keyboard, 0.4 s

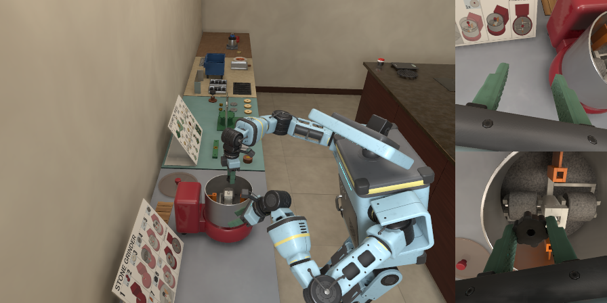R 36 940 1196, 0 100 -1, 23 -1 -97, 37. L 48 914 920, -66 70 29, 40 0 92, 54. Base. Camera 1197, 1 56 83, 100 -2 0

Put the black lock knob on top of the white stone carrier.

R> a9 f15 s33 x17
